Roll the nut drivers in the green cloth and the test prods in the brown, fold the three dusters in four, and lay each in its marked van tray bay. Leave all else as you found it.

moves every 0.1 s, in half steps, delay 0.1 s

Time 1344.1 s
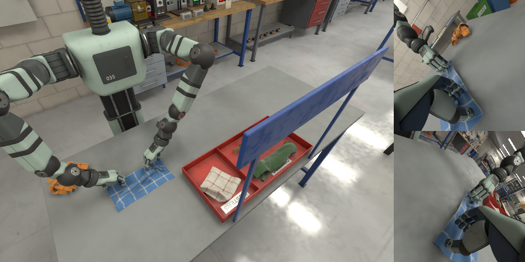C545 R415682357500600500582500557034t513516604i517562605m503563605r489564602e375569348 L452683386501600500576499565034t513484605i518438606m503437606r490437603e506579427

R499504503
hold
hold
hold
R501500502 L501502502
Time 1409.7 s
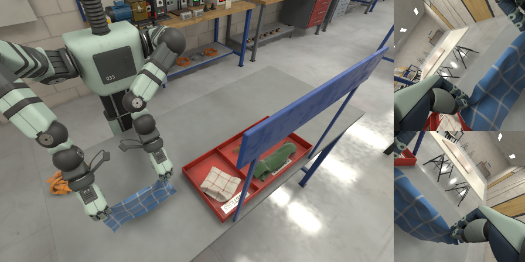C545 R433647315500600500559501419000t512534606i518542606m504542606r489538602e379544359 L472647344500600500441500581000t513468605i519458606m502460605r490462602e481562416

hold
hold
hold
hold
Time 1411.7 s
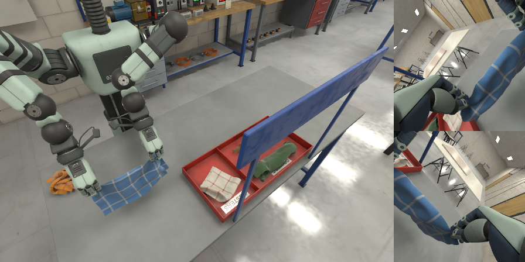C545 R422636333501600498559498419000t512534606i518542606m504542606r489538602e368534367 L461637361501600499441501581000t513468605i519458606m502460605r490462602e482553420

R524570465 L525570467e506552479
R540534443 L540534443
R530504463 L530504463
hold
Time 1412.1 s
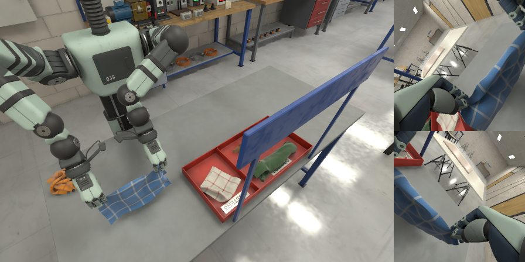C545 R428647323500600500559500419000t512534606i518542606m504542606r489538602e373541361 L468647352500600501441499581000t513468605i519458606m502460605r490462602e483560417

L494490513
hold
hold
hold
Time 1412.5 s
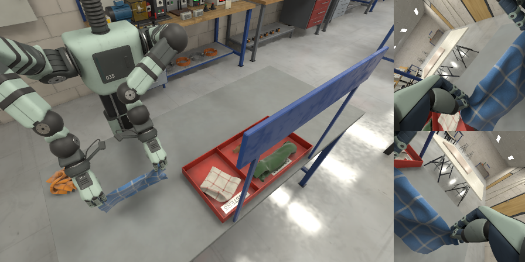C545 R427646324500600499558499419000t512534606i518542606m504542606r489538602e374541361 L467645353500600500441500581000t513468605i519458606m502460605r490462602e483560417

L504502499
hold
hold
hold
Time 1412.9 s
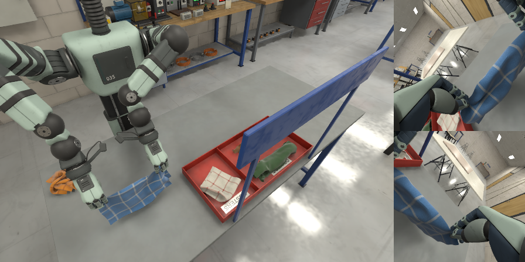C545 R428646324500600500559500419000t512534606i518542606m504542606r489538602e374541361 L467646352500600501441500581000t513468605i519458606m502460605r490462602e483560417

hold
R501498502 L499498503
hold
hold
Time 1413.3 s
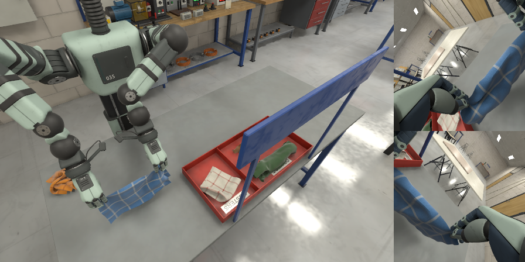C545 R428646324500600500559499419000t512534606i518542606m504542606r489538602e374541361 L467646352500600500441500581000t513468605i519458606m502460605r490462602e483560417

R499496504
hold
hold
L501498504
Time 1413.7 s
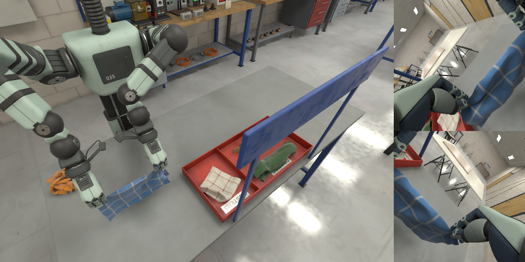C545 R428646324500600499559499419000t512534606i518542606m504542606r489538602e374541361 L467646353500600500441500581000t513468605i519458606m502460605r490462602e483560417

hold
hold
hold
hold
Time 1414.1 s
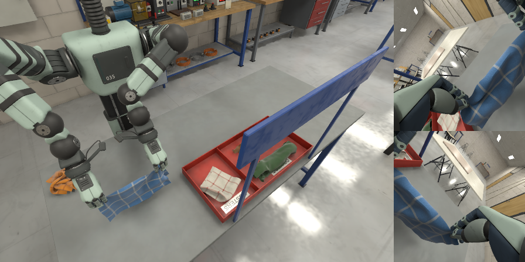C545 R428646324500600500559499419000t512534606i518542606m504542606r489538602e374541361 L467646353500600500441500581000t513468605i519458606m502460605r490462602e483560417

hold
hold
hold
hold
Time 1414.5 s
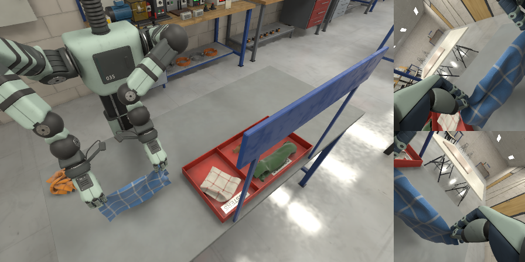C545 R428646324500600499559499419000t512534606i518542606m504542606r489538602e374541361 L467646353500600500441500581000t513468605i519458606m502460605r490462602e483560417

hold
hold
hold
R492500515501498502500 L492500515
R486502528503498501500 L486504528
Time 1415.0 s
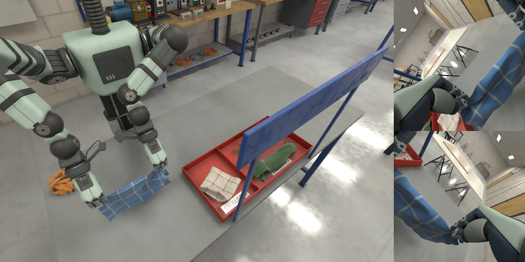C545 R428646324500600500559500419000t512534606i518542606m504542606r489538602e374540361 L467646353500600500441500581000t513468605i519458606m502460605r490462602e483559417

R481502533503500501500 L481504533501500502500
R481504533 L481504533
R483504531503500501500 L483504531503500501500
R483504531 L483506531
